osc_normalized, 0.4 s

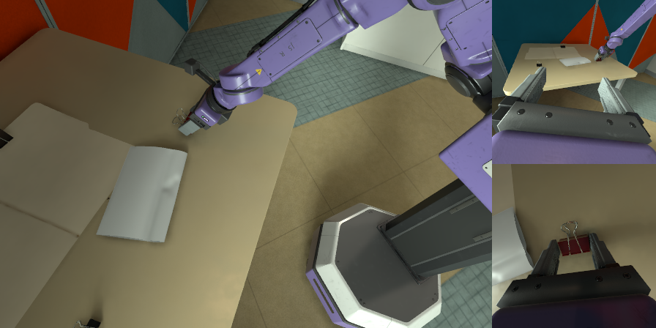R 565 -522 22, 40 -41 -82, -72 -69 0, 55. L 512 110 188, 42 -90 -7, -90 -42 -9, 94. Camera 699 -75 581, -31 -42 -85, -89 45 10

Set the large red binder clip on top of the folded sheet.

[0.002, 0.000, -0.003, 0.000, 0.000, 0.000, 0.05, 0.000, 0.000, 0.000, 0.000, 0.000, 0.000, -1.00]
